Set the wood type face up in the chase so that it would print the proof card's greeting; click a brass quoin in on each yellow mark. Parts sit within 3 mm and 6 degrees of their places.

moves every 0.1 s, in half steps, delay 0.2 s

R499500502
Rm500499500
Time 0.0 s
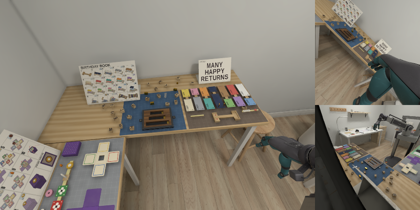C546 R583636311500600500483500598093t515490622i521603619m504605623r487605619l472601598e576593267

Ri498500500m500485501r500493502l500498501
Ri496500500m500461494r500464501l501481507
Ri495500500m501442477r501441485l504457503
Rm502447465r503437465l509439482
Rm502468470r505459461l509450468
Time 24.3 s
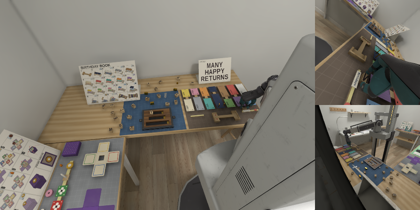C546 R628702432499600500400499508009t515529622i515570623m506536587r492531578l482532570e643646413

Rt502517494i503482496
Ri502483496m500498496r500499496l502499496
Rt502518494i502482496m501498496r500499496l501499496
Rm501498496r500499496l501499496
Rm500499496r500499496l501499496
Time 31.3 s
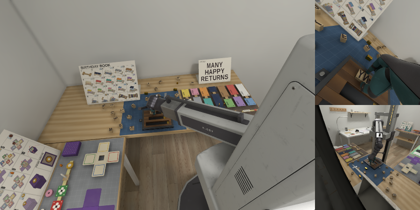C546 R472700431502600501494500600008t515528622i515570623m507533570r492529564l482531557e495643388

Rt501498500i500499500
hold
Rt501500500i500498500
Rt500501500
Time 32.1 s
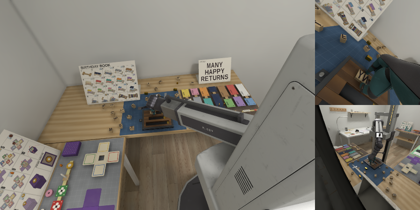C546 R472700431502600501494500600010t516526622i515570623m507533570r492529564l483531556e495643388

R506472506500492500500t499494500i499505500m500502511r499501509l500500507
R512470513500480500500m500501505l500501510
R524476521499464502500i500503500m499500507l500501506
R532482528499448502500i500501500m499501506r500501503l500501506
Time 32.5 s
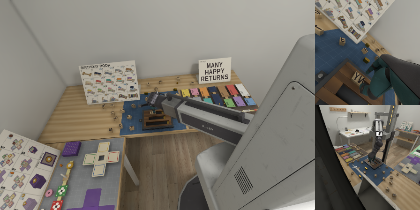C546 R473693433502600501487500599017t515522622i515574623m507534579r492529572l482531564e498638389

R541488535497436501500t500499500r500501503l500501502
R547494540497428501500l500501502
R551498543499422502500m500501502r499501502l500501502
R548500544501422504500m500502502
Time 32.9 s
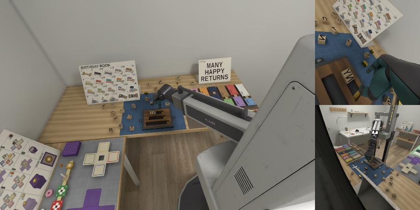C546 R480691438502600500450501586019t515520622i515575623m506535585r492531576l482532568e510635395

R548504544499424504500
R546508539499428502500m500501501
R537510532499440502500
R529512525497456501500
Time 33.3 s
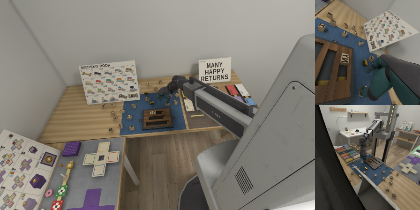C546 R491691448501600501410501544020t515520622i515575623m506536587r491531578l482532570e527636414

R519512517497472501500
R509510510497486501500
R505506504498494499500
hold
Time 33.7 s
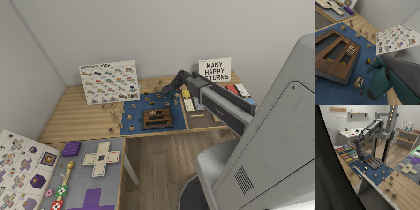C546 R496694452500600500401500516020t515520622i515575623m506536587r491531578l482532570e533638428

hold
hold
R502506501
R500512500
R500518500
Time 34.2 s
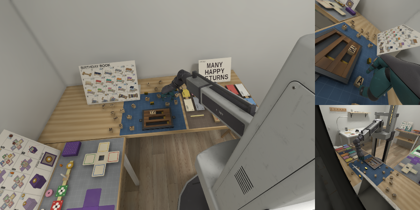C546 R496695452500600500401500514020t515520622i515575623m506536587r491531578l482532570e533639429

R500522500500502500500t500502500i500498500
R502524501t500505500i500495500
R502522501i500495500
R501516503t500504500i500494500
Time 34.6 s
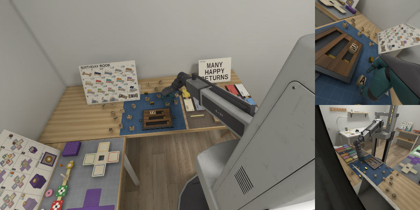C546 R496699452500600500401500515019t515521622i515574623m506536587r491531578l482532570e533642429

R501510503t500504500i500494499
Ri500494499
Rt500504500
R502500501t500503499i500498500
